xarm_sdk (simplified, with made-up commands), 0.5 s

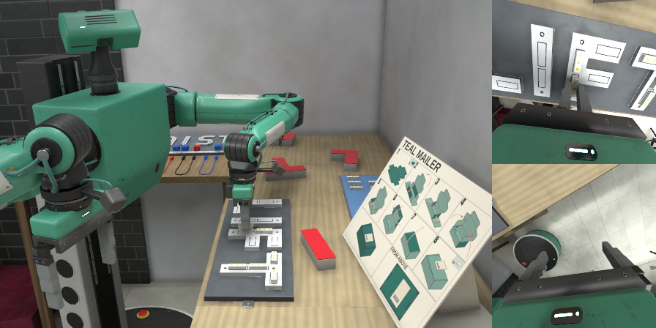R 405 -563 222, 0 0 -100, 0 -100 0, 110. L 449 -16 48, 0 0 -100, 28 -96 0, 11. Base. Camera 862 -1034 606, -35 87 -34, 93 35 -4
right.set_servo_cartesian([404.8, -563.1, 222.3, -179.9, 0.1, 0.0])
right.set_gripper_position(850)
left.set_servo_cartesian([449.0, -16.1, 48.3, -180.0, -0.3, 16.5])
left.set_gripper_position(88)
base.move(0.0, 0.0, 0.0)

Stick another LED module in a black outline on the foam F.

right.set_servo_cartesian([405.0, -563.1, 222.2, -180.0, 0.1, 0.0])
left.set_servo_cartesian([447.6, -17.5, 32.4, -180.0, -0.3, 16.5])
left.set_gripper_position(58)
